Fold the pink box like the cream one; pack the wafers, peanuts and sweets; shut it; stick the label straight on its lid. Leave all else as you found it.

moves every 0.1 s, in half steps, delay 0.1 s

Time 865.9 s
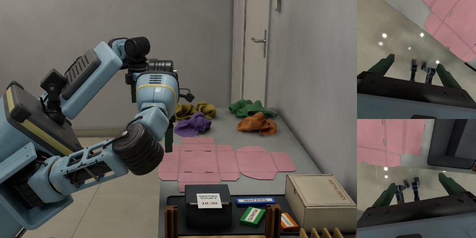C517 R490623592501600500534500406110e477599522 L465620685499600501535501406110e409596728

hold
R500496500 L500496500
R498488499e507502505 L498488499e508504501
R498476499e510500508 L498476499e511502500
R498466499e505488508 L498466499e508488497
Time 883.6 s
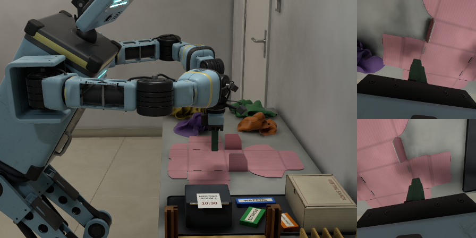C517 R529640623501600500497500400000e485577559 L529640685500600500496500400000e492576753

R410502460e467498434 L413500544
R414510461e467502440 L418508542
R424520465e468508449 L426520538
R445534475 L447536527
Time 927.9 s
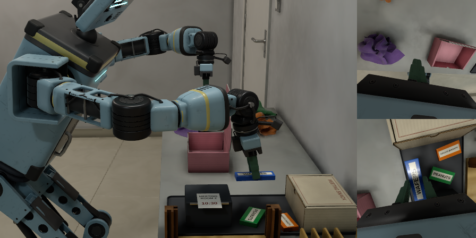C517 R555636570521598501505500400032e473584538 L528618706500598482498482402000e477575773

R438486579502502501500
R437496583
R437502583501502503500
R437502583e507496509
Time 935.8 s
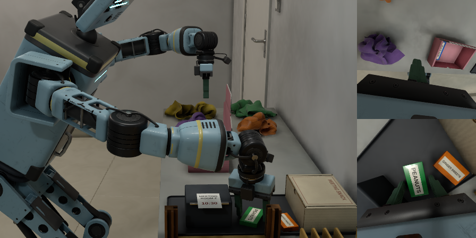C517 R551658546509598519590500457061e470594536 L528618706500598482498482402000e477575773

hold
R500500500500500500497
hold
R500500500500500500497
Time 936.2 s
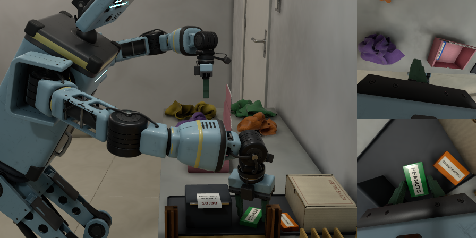C517 R551658546509598519590500457055e470594536 L528618706500598482498482402000e477575773

hold
R500500500500500500497
hold
R500500500500500500497
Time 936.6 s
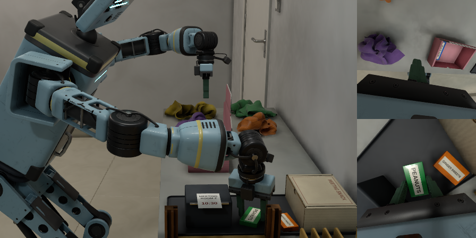C517 R551658546509598519590500457049e470594536 L528618706500598482498482402000e477575773

hold
R500500500500500500497
hold
R500500500500500500497
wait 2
R500456500500500500497
R499412502
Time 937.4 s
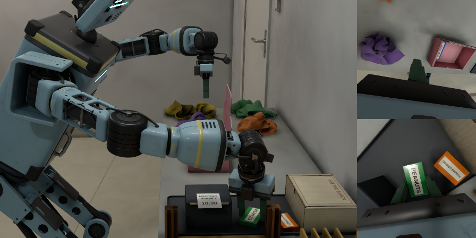C517 R551658546508598519590501457047e470594536 L528618706500598482498482402000e477575773

R499390504e494450487
R492402514500504500500e490454486
R483430545500514500500e488466481
R471466577499524502500
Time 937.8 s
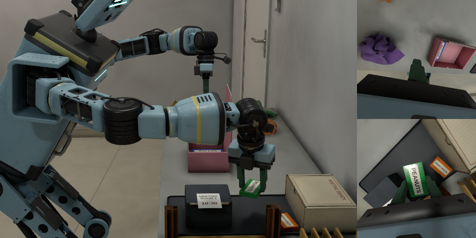C517 R550638547510598519589500455047e468585533 L528618706500598482498482402000e477574773

R467486592499528502500
R466494596500530500500
R463500597500532500500
R465502598502532501500e508498507
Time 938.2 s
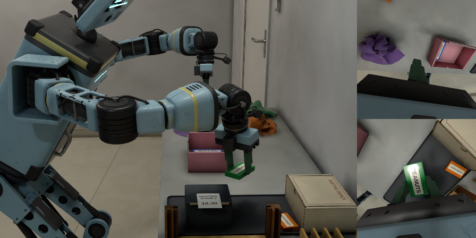C517 R543633568513598515577499436047e465583529 L528618706500598482498482402000e477575773

R465500598502530501500e514494514
R465500598499530502500e520494520
R465500598499532502500
R466500596500532500500
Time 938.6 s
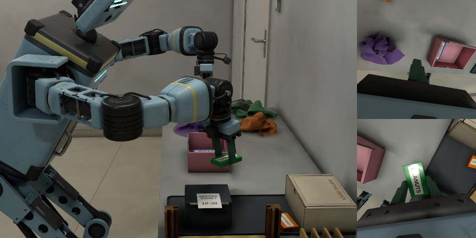C517 R536633590516598512561500420047e468582532 L528618706500598482498482402000e477575773

R468498597500532500500
R470500598502530501500
R477500600502530501500
R485502601500532500500e545492573
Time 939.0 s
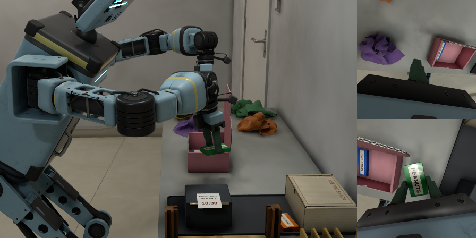C517 R529633611519598509541500409047e475583541 L528618706500598482498482402000e477575773

R494502602500532500500
R500500603500530500500
R500502603500530500500
R500504603500530500500
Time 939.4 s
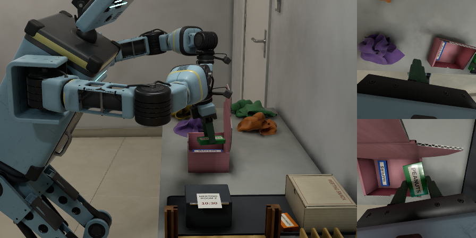C517 R528633634520598504519500402047e485582558 L528618706500598482498482402000e477575773

R499520594500528500500
R499540581500524500500e513514580
R501564548501514498500
R502578518
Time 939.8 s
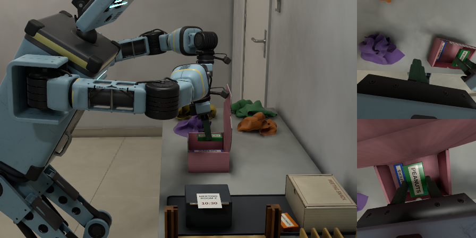C517 R528639653520598500499500400047e490584579 L528618706500598482498482402000e477575773

R500580500502500501500
R501568498
R501550498
R500536500500500500506
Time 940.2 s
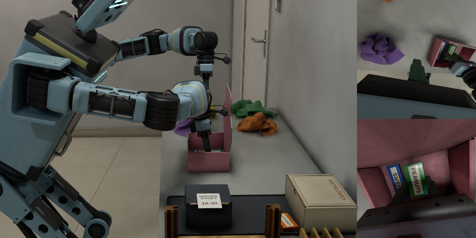C517 R528655653520598500498500400047e489593581 L528618706500598482498482402000e477575773

R500520500
Re500496500
hold
hold
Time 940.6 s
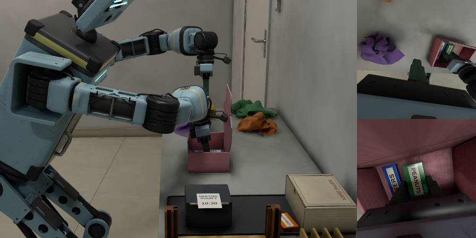C517 R528658653520598500498500400053e489595582 L528618706500598482498482402000e477575773

hold
R501454498
R501408498499500497534
R502390490e506440485
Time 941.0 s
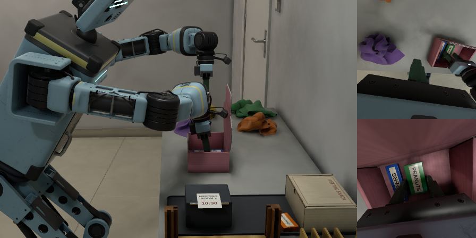C517 R529652653521598500498500400055e489593581 L528618706500598482498482402000e477575773

R501402475e502444473
R505430440500498500500e494462442
R509464409501498498500e484482413
R510486393501498496500e477494404
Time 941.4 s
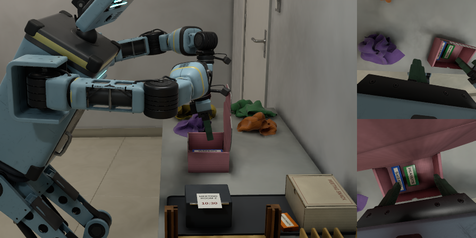C517 R529634644522598500499500400087e489582574 L528618706500598482498482402000e477575773

R510494393500498496500e469498405
R512498394500498496500e464500409
R515500392500498496500e461500417
R525502394500498496500e461500428
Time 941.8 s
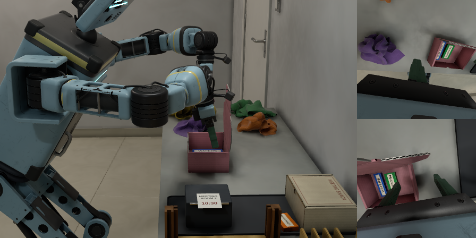C517 R531632621526597501501500400087e483582554 L528618706500598482498482402000e477575773

R534502398e463500439
R546502402501498496500e467502451
R551502404500496496500e469506458
R553502405500498496500e474502467
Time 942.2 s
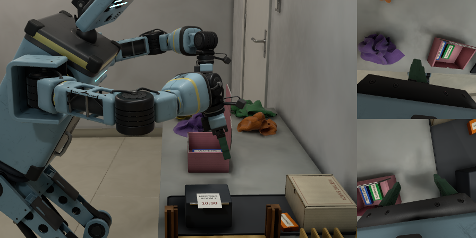C517 R538633601528596501502501400087e474582540 L528618706500598482498482402000e477575773

R553502405500498496500e476502472
R555500405500498494500e481504478
R555502405500498494500e487502484
R553502405500498496500e491502490
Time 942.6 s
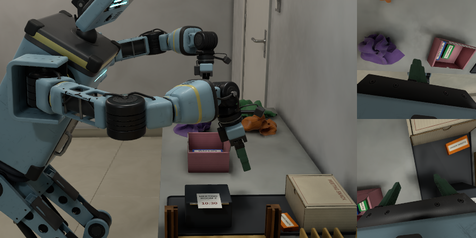C517 R549633580531595502504500400087e469583534 L528618706500598482498482402000e477575773

R553500405500498496500e497502497
R555500405500498494500e503502503
R555504405500498494500e509504510
R554504409500498496500e516506521
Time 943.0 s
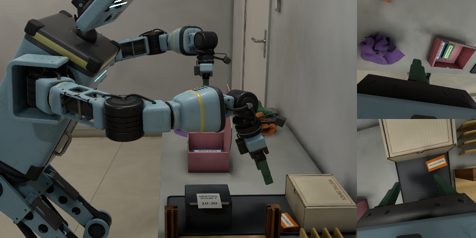C517 R562634556535594502506500400087e469583533 L528618706500598482498482402000e477575773

R550512414500498496500e525504529
R536532439e519514529
R519552467499500497500e514526520
R509556488e506526513
